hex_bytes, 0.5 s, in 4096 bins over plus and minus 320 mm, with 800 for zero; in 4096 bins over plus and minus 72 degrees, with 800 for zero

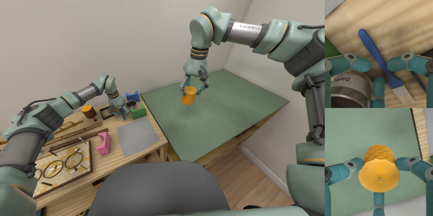R 130 298 410, 0 100 0, -90 0 43, 56, tips 0 -34 146, 30 18 146, -34 20 146. L -261 533 482, 7 100 3, -88 8 -47, 26, tips 0 21 133, 18 -11 132, -18 -11 133. Base. Head -4 45. Camera 548, 0 71 70, 100 0 0

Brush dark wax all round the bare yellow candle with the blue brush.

800800800800800800B558008008008008008008008008007FE80382F800800800D11800800800800800800800800800800800800800800
